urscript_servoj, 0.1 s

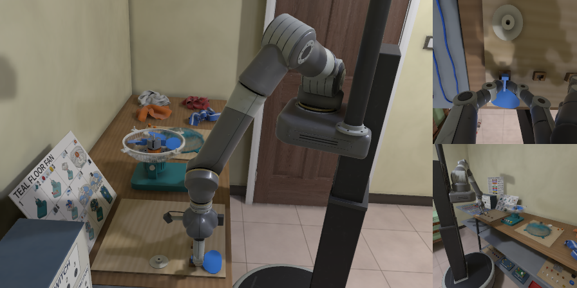R joints -83 62 -22 104 40 29 89, 279 448 41, 1 -3 -100, 36 -93 3, 7, tips 0 -17 176, 30 125 157, 0 14 178, -30 125 157. Torso joints 909. Base. Camera -50 1240 805, 32 -85 -42, -93 -37 6
servoj([-1.4450, 1.0789, -0.3771, 1.8168, 0.6995, 0.5032, 1.5474])
rq_move(243)
set_thumb([0.000, -0.017, 0.176])
set_index([0.030, 0.125, 0.157])
set_middle([0.000, 0.014, 0.178])
set_ring([-0.030, 0.125, 0.157])
set_torso([0.909])
set_base([0.000, 0.000, 0.0000])

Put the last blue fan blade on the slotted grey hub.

rq_move(254)
set_thumb([0.000, -0.011, 0.176])
set_middle([0.000, 0.008, 0.178])
set_ring([-0.030, 0.124, 0.157])
set_base([0.000, 0.000, -0.0003])
